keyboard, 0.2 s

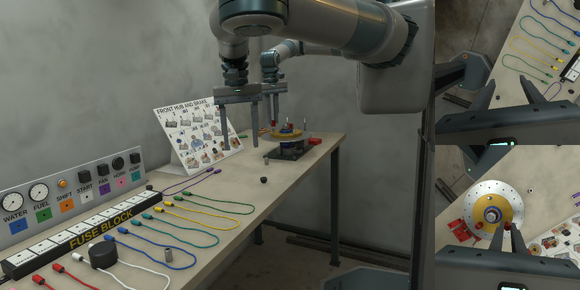R 220 239 1314, 0 100 0, -98 0 -18, 18. L 48 210 836, 0 100 0, -100 0 -1, 70. Base. Camera 394, -2 24 97, 100 9 0

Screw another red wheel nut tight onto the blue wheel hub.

R> a1 f9 s1 x18
